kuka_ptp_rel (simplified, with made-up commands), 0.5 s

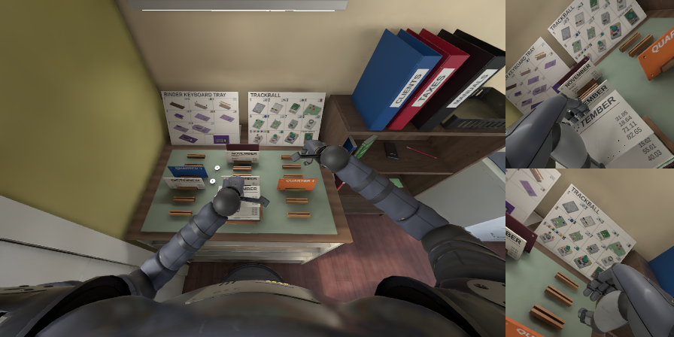R joints 29 44 -44 113 16 -69 52, 558 -216 175, 18 0 -98, 98 -1 18, 19, tips 15 30 124, 21 64 125, 4 64 126, -13 65 122, -27 67 109. L joints 6 14 -44 119 -14 -84 42, 427 54 109, 6 3 -100, -100 6 -6, 87, tips 15 11 123, 21 -91 125, 4 -91 125, -13 -90 121, -27 -84 111. Torso joints 864. Base. Head 0 54. Camera 122 0 716, 58 0 -81, 0 -100 0

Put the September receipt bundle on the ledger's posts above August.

R: PTP_REL {A1 -0.08, A2 0.08, A3 0.02, A4 0.27, A5 -0.09, A6 -0.13, A7 0.10}
L: PTP_REL {A1 -1.66, A2 0.80, A3 -0.75, A4 1.71, A5 -0.83, A6 0.06, A7 0.11}
L: GRIP(72.3)
